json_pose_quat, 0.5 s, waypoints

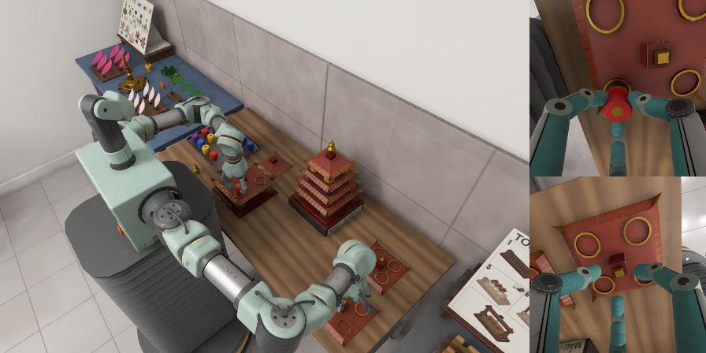R 354 -559 87, 0 0 -100, -70 72 0, 46, tips 0 -31 146, 27 15 146, -26 15 146. L 360 -4 122, 0 1 -100, 93 38 0, 30, tips 0 22 146, 20 -11 146, -20 -11 145. Base. Camera -65 -787 1118, 39 56 -73, 78 -63 -6
{"right": {"position": [0.354, -0.559, 0.087], "rotation": [0.002, 0.376, -0.926, -0.002], "gripper": 0.046, "thumb": [0.000, -0.031, 0.146], "index": [0.027, 0.015, 0.146], "middle": [-0.026, 0.015, 0.146]}, "left": {"position": [0.360, -0.004, 0.122], "rotation": [0.002, -0.558, -0.830, -0.004], "gripper": 0.030, "thumb": [0.000, 0.022, 0.146], "index": [0.020, -0.011, 0.146], "middle": [-0.020, -0.011, 0.145]}, "base": [0.000, 0.000, 0.000]}

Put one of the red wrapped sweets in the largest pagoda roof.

{"right": {"position": [0.354, -0.560, 0.086], "middle": [-0.026, 0.014, 0.147]}, "left": {"position": [0.360, -0.004, 0.109], "rotation": [0.001, -0.559, -0.829, -0.003], "gripper": 0.015, "thumb": [0.000, 0.006, 0.138], "index": [-0.002, 0.001, 0.133], "middle": [0.001, 0.001, 0.133]}}
